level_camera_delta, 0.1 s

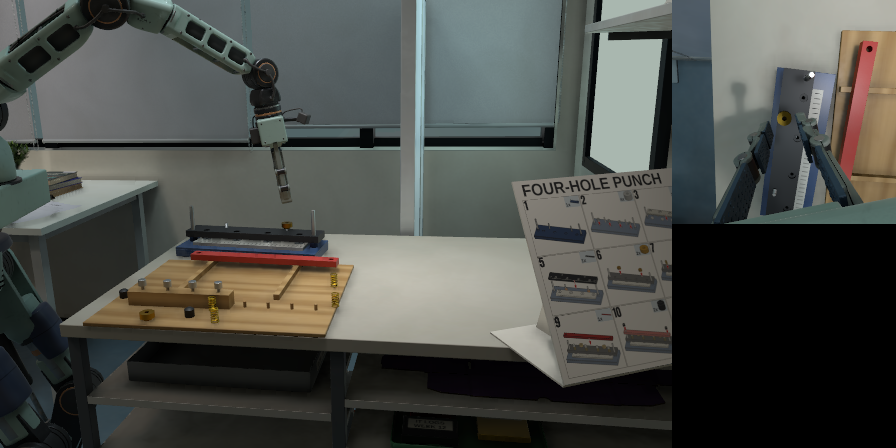R -129 288 1441, 16 99 3, 14 1 -99, 36. Base. Camera 439, -1 25 97, 100 2 0

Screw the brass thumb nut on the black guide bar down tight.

R500497500500457502500 B500500500
